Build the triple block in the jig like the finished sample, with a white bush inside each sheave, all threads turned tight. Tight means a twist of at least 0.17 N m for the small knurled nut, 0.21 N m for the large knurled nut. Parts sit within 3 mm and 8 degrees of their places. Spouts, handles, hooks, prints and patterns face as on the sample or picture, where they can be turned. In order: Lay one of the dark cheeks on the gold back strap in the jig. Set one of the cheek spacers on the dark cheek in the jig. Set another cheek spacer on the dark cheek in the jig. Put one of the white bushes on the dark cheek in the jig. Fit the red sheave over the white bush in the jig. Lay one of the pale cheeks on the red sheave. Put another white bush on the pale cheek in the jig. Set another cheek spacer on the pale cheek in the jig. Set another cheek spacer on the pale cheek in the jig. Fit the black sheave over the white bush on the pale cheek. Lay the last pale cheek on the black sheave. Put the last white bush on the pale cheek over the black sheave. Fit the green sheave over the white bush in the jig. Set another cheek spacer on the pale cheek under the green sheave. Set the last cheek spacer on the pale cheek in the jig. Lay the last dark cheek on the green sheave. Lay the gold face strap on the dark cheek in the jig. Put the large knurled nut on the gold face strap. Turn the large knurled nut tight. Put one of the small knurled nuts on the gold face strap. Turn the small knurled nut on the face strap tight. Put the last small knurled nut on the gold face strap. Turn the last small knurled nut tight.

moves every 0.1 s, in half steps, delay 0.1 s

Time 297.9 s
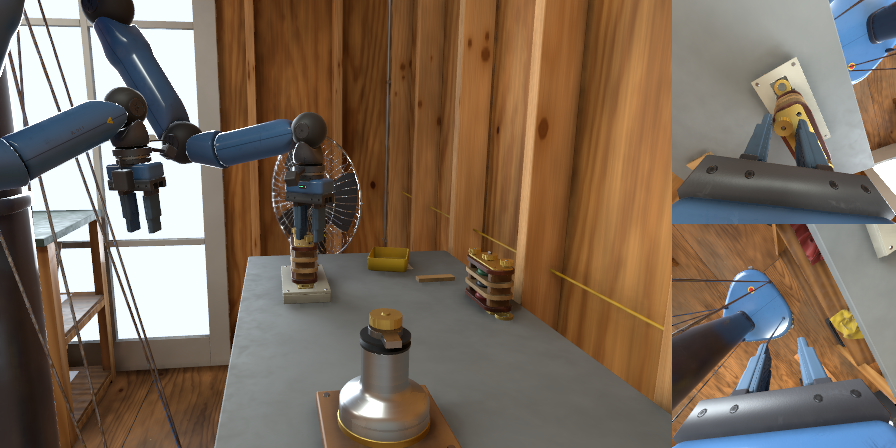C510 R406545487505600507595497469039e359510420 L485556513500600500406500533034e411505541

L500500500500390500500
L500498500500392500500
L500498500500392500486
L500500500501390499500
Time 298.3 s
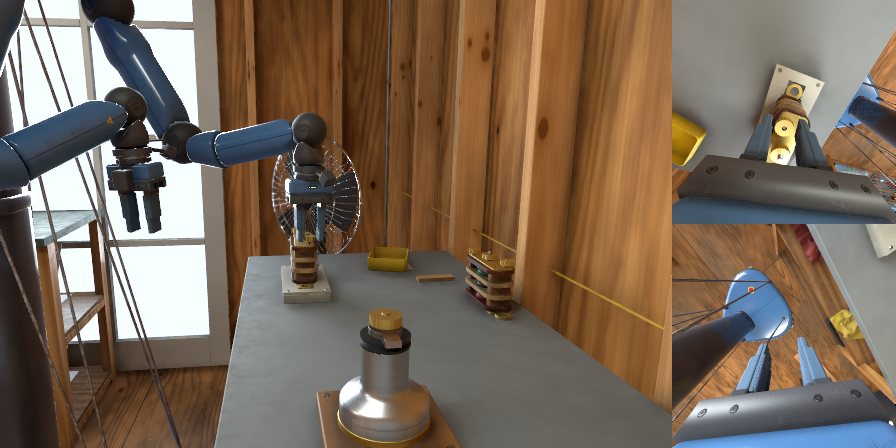C510 R406545487505600507595497469039e359510420 L485556513500600500408500462034e411505541

L500500500501416499500
L500500500500462500500
L500500500500490500500
hold
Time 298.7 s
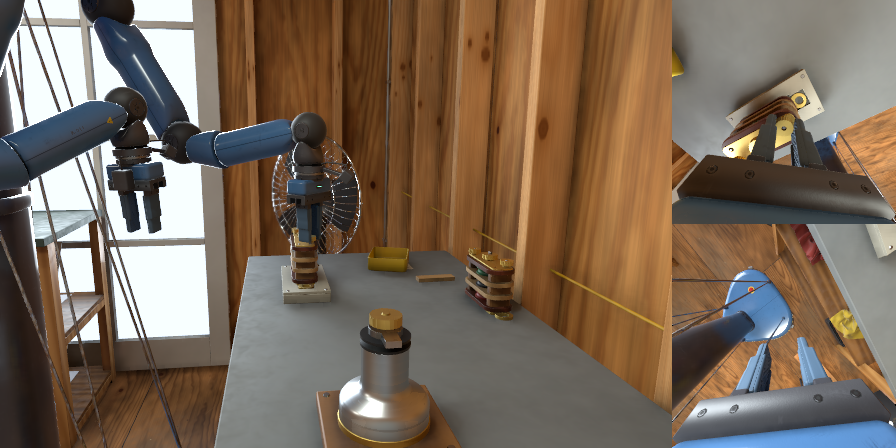C510 R406545487505600507595497469039e359510420 L485556513500600500445500417024e411505541

hold
L499500501500502500495
hold
L499500501500500500500
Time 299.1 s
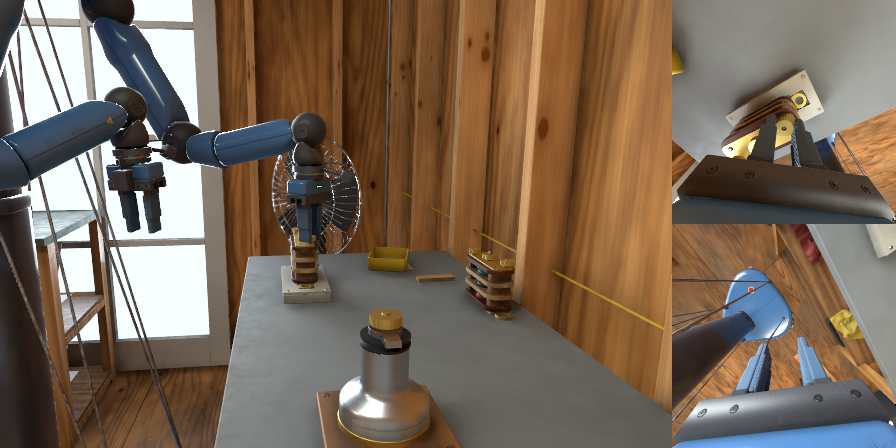C510 R406545487505600507595497469039e359510420 L485556513500600500445500417024e411505541

hold
hold
L499500501500546500500
L499500501500592500500
L499500501500608500500
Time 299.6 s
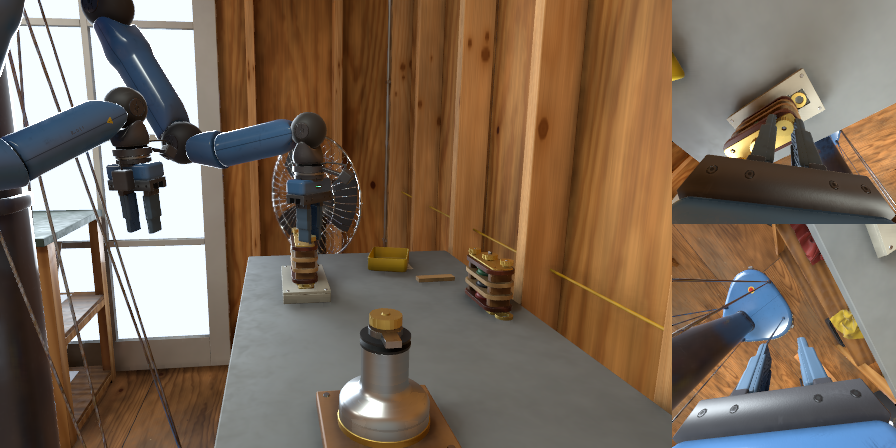C510 R406545487505600507595497469039e359510420 L485556513500600500433500425024e410505541

L499500501500608500500
L499500501501608501500
L499500501501608501500
L497500500500610500500
